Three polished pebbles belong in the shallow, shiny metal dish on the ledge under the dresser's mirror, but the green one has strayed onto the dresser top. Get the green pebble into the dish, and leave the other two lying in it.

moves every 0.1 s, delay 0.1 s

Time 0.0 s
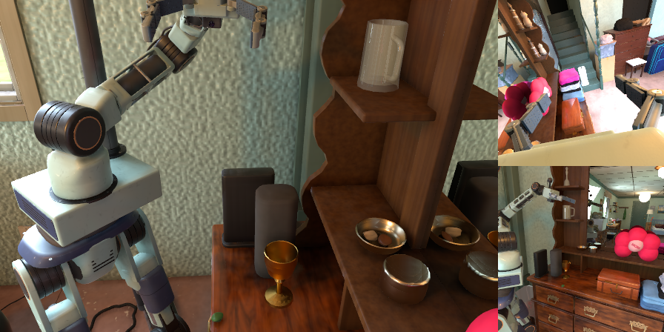C530 R483528390496529404400495503138e450561516

hold
R502505499501500499500
R506514498504500499500
R511523497507500498500
R514530496508500497495
R517537495510500496500
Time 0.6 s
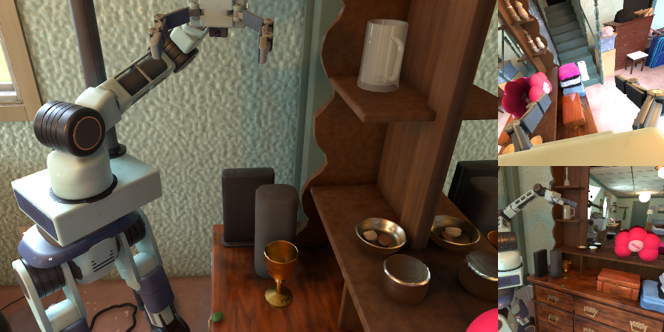C530 R487537388497537407400498503138e451561515

R520543494512500495490
R522547494513499495500
R523549494513498494494
R522550494513497494500
R522551492513497494494
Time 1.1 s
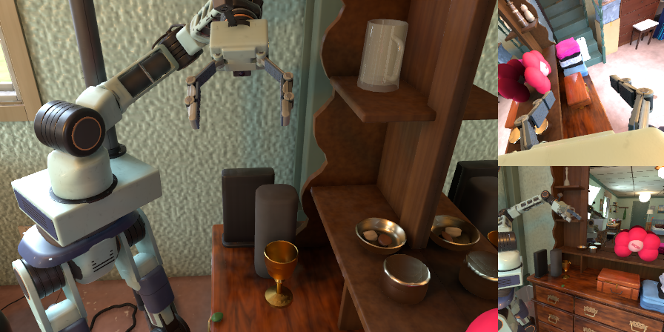C530 R499562385503557418400507502122e455558511

R522551492512495494500
R521550492511494494494
R519550492511492494500
R518550492510489494494
R516552492510486494500
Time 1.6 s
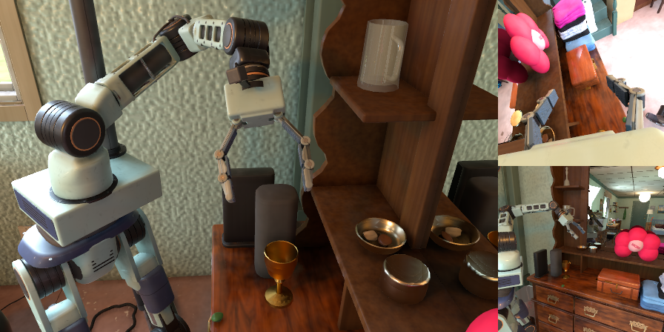C530 R510590380519572433402518492107e456548505

R514552492509485495495
R509553492508484497500e493442454
R504553493507482499494e493440440
R497547495504481502500e494449436
R491539495501482505494
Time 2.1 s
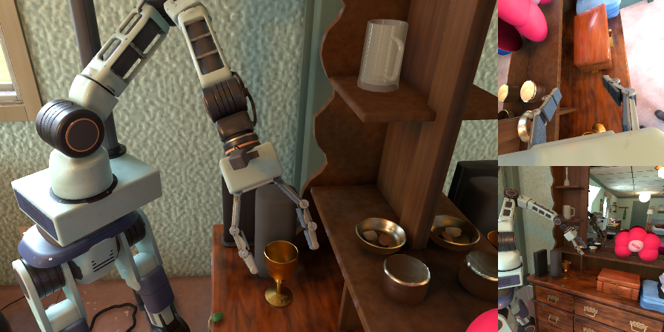C530 R514618377538579452409524466096e454521480

R487532497500482506500
R486526498499482505494
R485522500499481504500
R484520500498481504494
R484519501498481503500
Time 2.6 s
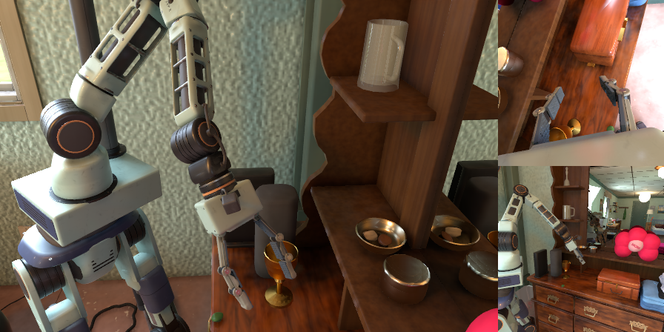C530 R506633376546582465424515437081e461521468

R484519503498481502494
R485519505498481502500
R485519506498481502494
R485519508499482501500
R485520509499482501495
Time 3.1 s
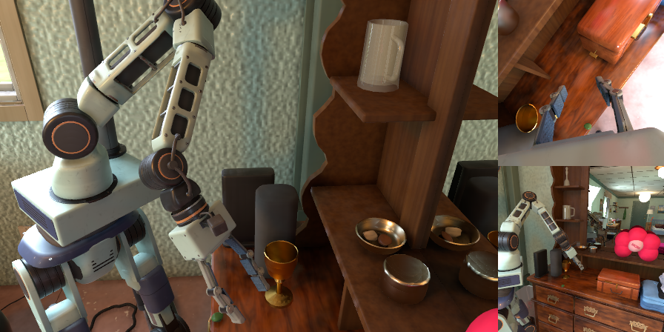C530 R498643379553582479450511414069e473530460

R486521511498481500500
R487521513498481500495
R488520515498481499500
R489521517498481499500
R490521518498482499500
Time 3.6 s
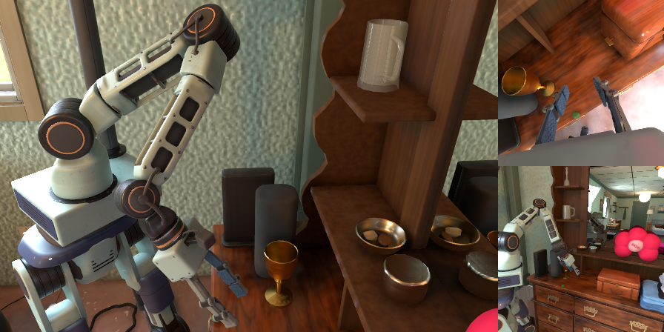C530 R491654386559581496483507402060e483542448

R491521519498482498500
R492520518498483498500
R492518517498484498500
R493515515498486498500
R494514513498489498500
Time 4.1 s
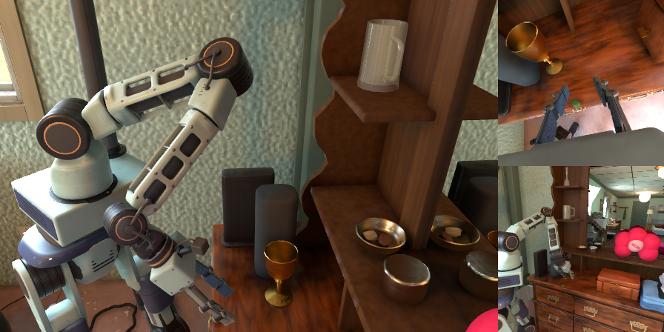C530 R486665395561579510513503401060e489555441

R495511510498491498500
R496509508499493499500
R497506505500495499500
hold
hold
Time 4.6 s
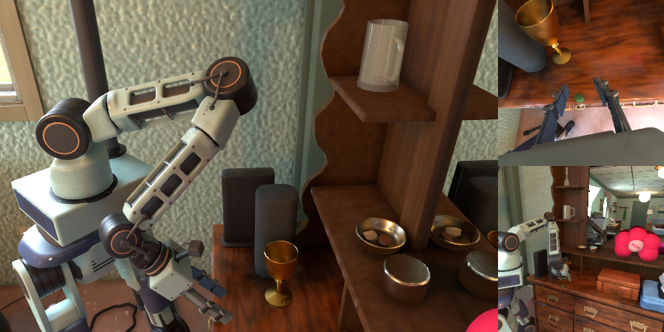C530 R484669399561578516525500403060e491562438

R500500500
R498505502500499500500
R496510504
R494515505500498500500
R493518506500497500496e503518491
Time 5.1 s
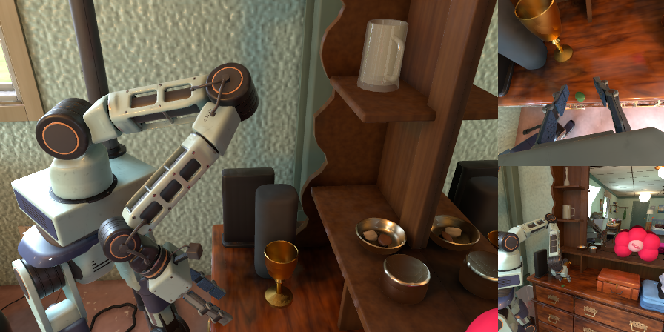C530 R483673401561577517526500404060e492566436

R494519506e502518491
R496517505500498499496e503516493
R497514503e502514494
R498510501
R499505500
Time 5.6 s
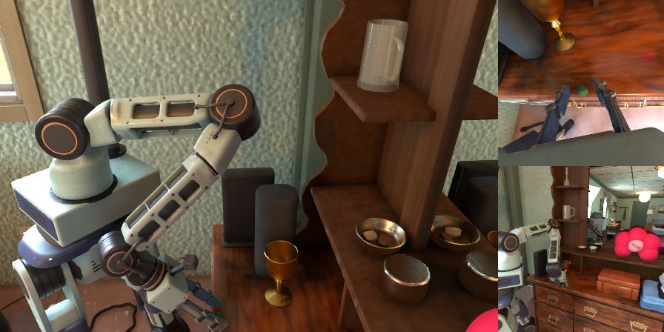C530 R481681403561577519529500404054e493574433

hold
hold
R500502500500500500490
R500502500500500500490
R500502500500500501490
hold
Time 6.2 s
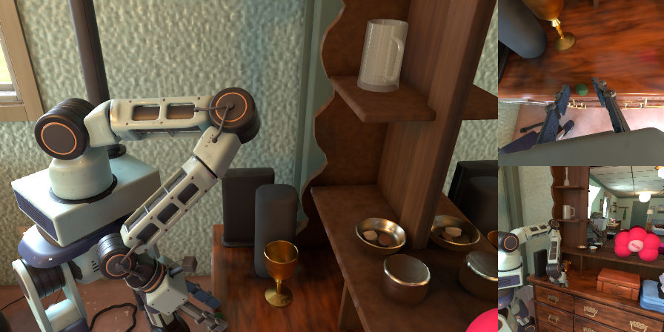C530 R481681403562576519529500404054e493574432

hold
hold
hold
R500502500500500500460
R500502500500500500490
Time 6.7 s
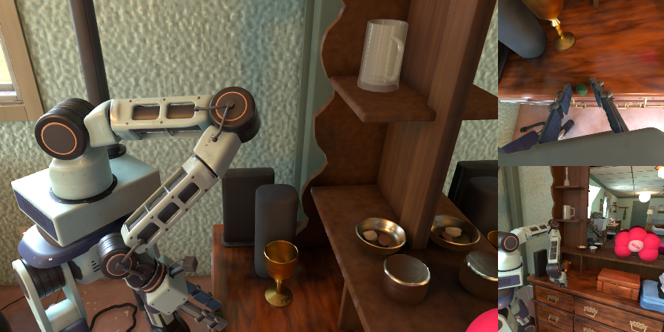C530 R481681403562576519530500405043e493574432

R500502500500500501490
R500502500499500501464
hold
hold
hold
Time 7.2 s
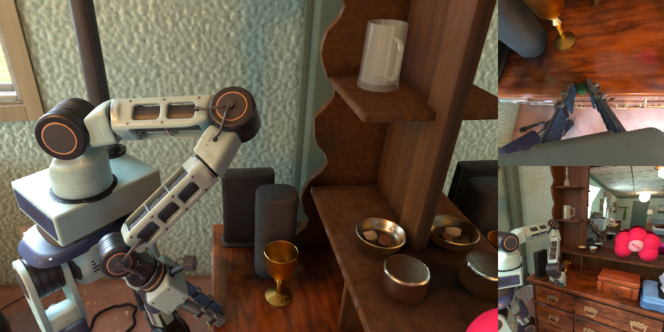C530 R481681403561577519530500405027e493574433

hold
hold
R504495499500500500500
R508487499
R512478499501501499500
R515472498501501498500
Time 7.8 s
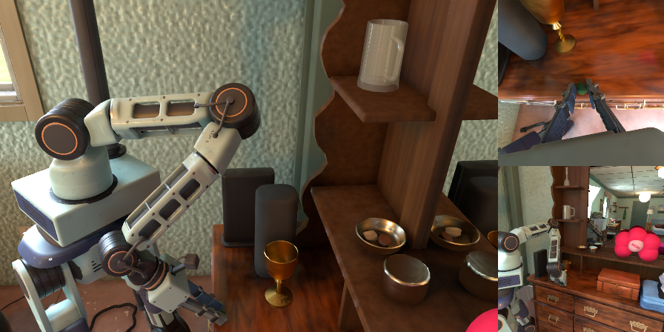C530 R483677403562576519530500405025e492569435

R519464497501501497500e491464510
R523459496501501496500
R526454495501502495500
R528453496500503495500
R531454498500504495500
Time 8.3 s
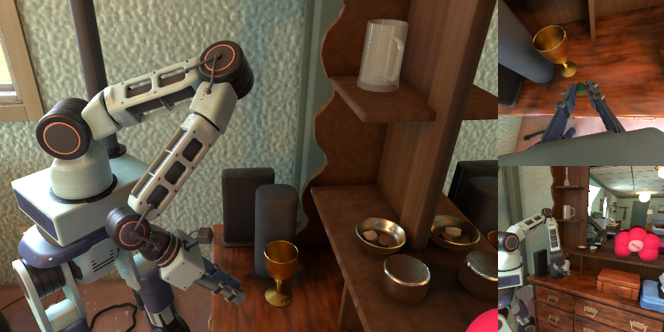C530 R495656400567572518527500404025e486547445

R533456500500504494500
R536459501501504494500
R539461503501505494500e475469524
R542463505500505494500e474473525
R543465507500505494500
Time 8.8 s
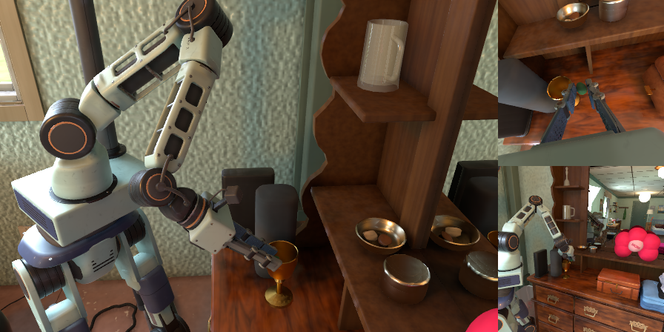C530 R514633401575565513519498402025e472529459

R546468507501505494500
R548471507501506495500
R548476508501506495500
R548479508501506495500
R546486506501506496500
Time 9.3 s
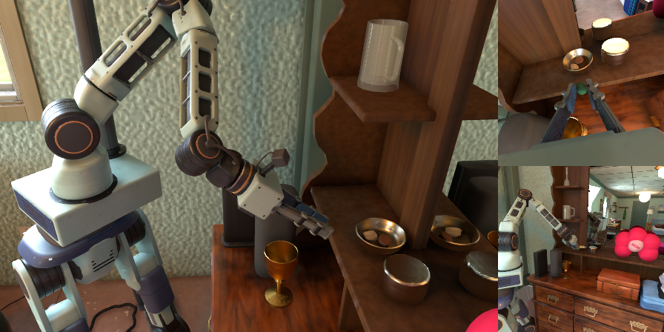C530 R540617405581558507509499400025e465525470

R542492505500506497500
R536497504500505498500
R530501503500505500500e505508505
R523504500500504500500e506507502
R517505499500503500500
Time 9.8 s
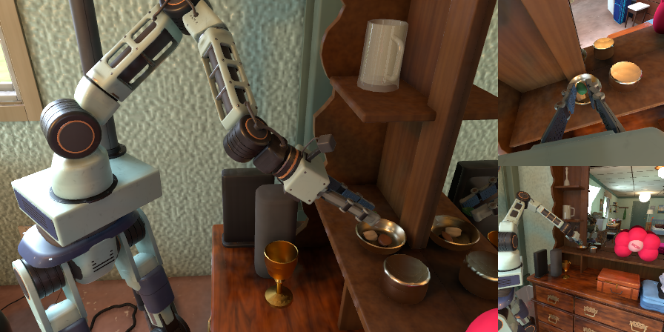C530 R560614408583555499499500400025e467529474

R509504500
hold
hold
hold
R500505498500500502500
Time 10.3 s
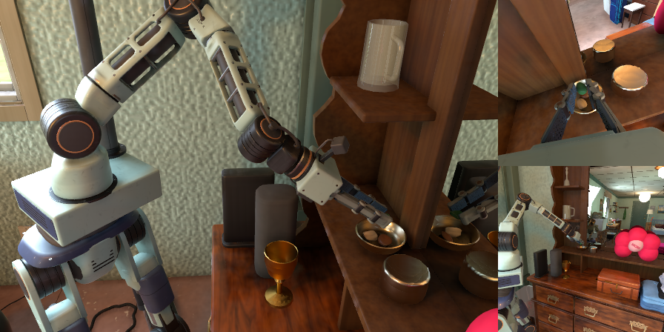C530 R563615408583555498497500400025e468530474

R500509497500500504500
R501513497500500506500
R501515497500501507500
R501515497500501507500
R502513498500500506500
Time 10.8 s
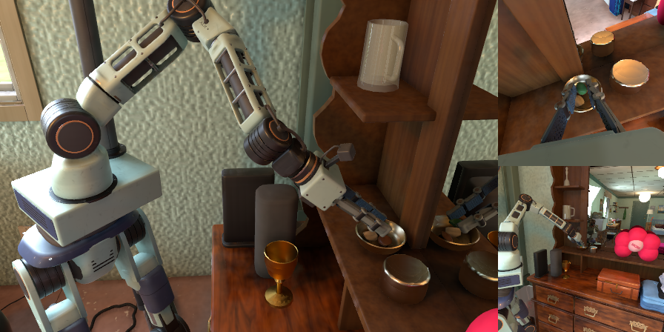C530 R564621406578563497496500400025e470533473

R501510499500500504500
R501507499500500503500
hold
hold
hold
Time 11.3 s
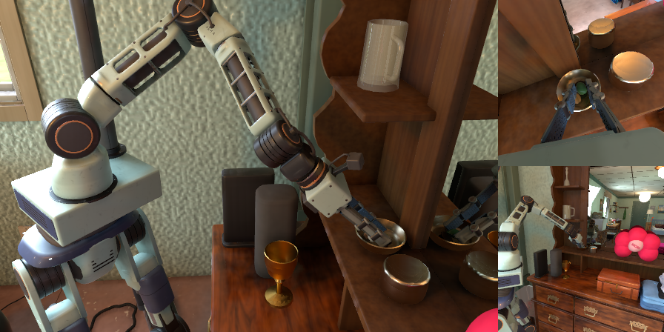C530 R564625406574567497497500400025e472534472

R500500500500500500510
R500500500500500500509
hold
hold
R498498501
